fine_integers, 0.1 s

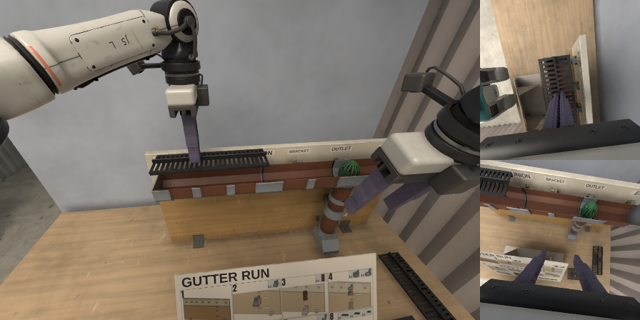R 387 -281 395, 34 0 -94, 0 -100 0, 70. L 559 53 416, -1 -1 -100, 100 1 -1, 3. Base. Camera 159 -10 658, 83 -9 -54, -11 -99 0
38734,-28090,39525,-30947,69,-5384,6976,55938,5313,41575,-22086,-22309,170,284,0,0,0

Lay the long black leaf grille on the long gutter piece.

38710,-28063,39515,-30939,69,-5376,6976,56436,5360,39775,-22129,-22356,97,15,-14,3,0
